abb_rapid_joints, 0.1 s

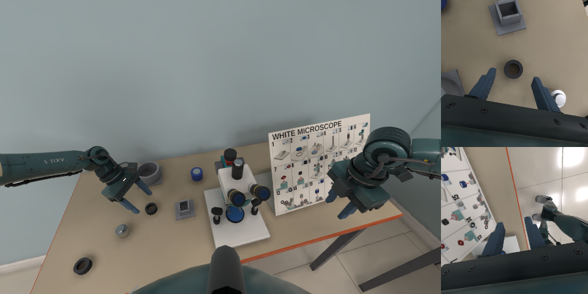R joints 97 70 -110 121 -95 76 -54, 371 -297 184, 0 1 -100, -96 -27 0, 37. L joints 79 52 -117 75 -51 56 -103, 454 285 54, -13 -48 -87, -97 26 1, 65. Torso joints 459. Base. Camera 113 2 614, 75 2 -66, 2 -100 0
T_ROB_R: MoveAbsJ [96.9,70.3,-110.4,121.2,-94.8,76.4,-54.4], vmax, fine, tool0;
T_ROB_R: g_MoveTo 36.6;
T_ROB_L: MoveAbsJ [79.5,52.1,-116.8,74.7,-50.6,56.1,-102.6], vmax, fine, tool0;
T_ROB_L: g_MoveTo 65.0;
Set_torso [458.9];
Set_base [0.0,0.0,0.0];

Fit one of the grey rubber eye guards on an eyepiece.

T_ROB_R: MoveAbsJ [97.0,70.3,-110.4,121.2,-94.7,76.5,-54.4], vmax, fine, tool0;
T_ROB_L: MoveAbsJ [78.0,50.3,-117.2,73.7,-50.0,54.3,-102.9], vmax, fine, tool0;
T_ROB_L: g_MoveTo 57.8;
